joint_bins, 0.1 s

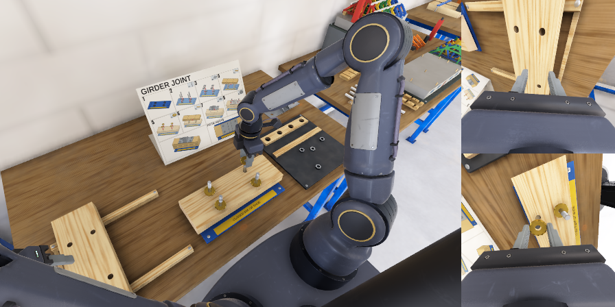R joints -8 30 -3 111 -27 44 -50, 426 -182 117, 0 0 -100, -97 24 0, 36. L joints 23 33 -23 91 25 58 122, 430 408 98, 12 -42 -90, 5 91 -42, 42. Torso joints 582. Base. Camera 43 192 760, 51 -41 -76, -59 -80 3

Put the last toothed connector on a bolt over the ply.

129 132 127 129 126 123 129 1 128 128 128 128 128 128 128 97 128 128 128 128
